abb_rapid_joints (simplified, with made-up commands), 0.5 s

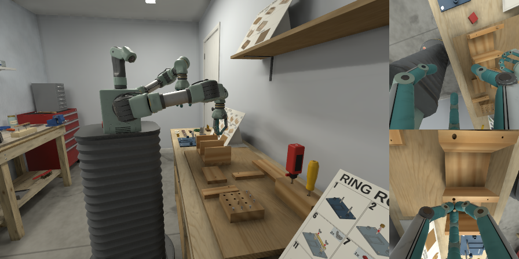R joints 102 15 -103 74 -107 102 66, 573 -69 179, -1 0 -100, -76 65 1, 4, tips 0 -9 147, 9 5 147, -10 6 147. L joints 116 21 -80 108 -104 124 50, 379 50 351, 0 0 -100, 100 3 0, 76, tips 0 46 147, 39 -23 147, -40 -23 146. Torso joints 405. Base. Camera 32 -1079 462, 34 91 -22, 94 -35 -1
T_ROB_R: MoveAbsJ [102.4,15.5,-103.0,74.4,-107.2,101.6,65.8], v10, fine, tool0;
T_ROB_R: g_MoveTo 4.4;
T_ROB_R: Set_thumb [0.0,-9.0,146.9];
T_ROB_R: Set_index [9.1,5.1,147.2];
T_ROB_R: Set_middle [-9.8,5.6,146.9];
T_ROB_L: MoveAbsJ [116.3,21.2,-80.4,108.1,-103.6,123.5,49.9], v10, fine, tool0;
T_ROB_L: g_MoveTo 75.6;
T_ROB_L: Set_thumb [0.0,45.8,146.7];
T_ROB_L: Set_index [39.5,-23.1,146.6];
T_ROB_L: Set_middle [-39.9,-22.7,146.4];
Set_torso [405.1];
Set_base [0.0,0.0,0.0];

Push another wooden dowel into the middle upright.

T_ROB_R: MoveAbsJ [101.9,15.3,-102.9,74.4,-107.5,101.0,66.3], v10, fine, tool0;
T_ROB_R: g_MoveTo 0.0;
T_ROB_R: Set_thumb [0.0,-6.3,145.6];
T_ROB_R: Set_index [5.5,3.4,145.4];
T_ROB_R: Set_middle [-6.4,3.8,145.2];
T_ROB_L: g_MoveTo 75.3;
T_ROB_L: Set_thumb [0.0,46.4,147.1];
T_ROB_L: Set_index [39.6,-23.2,146.8];
T_ROB_L: Set_middle [-39.7,-22.4,146.4];
Set_base [-0.1,0.0,0.0];
